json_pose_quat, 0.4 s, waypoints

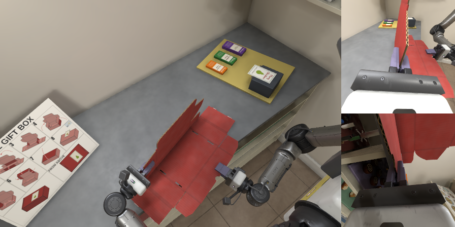R 335 132 1, 97 26 1, -1 0 100, 3. L 467 366 147, 27 -96 -1, -95 -26 -17, 2. Base. Camera 170 409 880, 49 -26 -83, -57 -82 -8
{"right": {"position": [0.335, 0.132, 0.001], "rotation": [0.433, 0.430, 0.559, 0.562], "gripper": 0.003}, "left": {"position": [0.467, 0.366, 0.147], "rotation": [0.375, 0.526, -0.476, 0.596], "gripper": 0.002}, "base": [0.000, 0.000, 0.000]}

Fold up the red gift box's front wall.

{"right": {"position": [0.337, 0.133, 0.001], "rotation": [0.432, 0.433, 0.558, 0.561], "gripper": 0.000}, "left": {"position": [0.428, 0.354, 0.133], "rotation": [0.311, 0.438, -0.572, 0.619], "gripper": 0.000}}
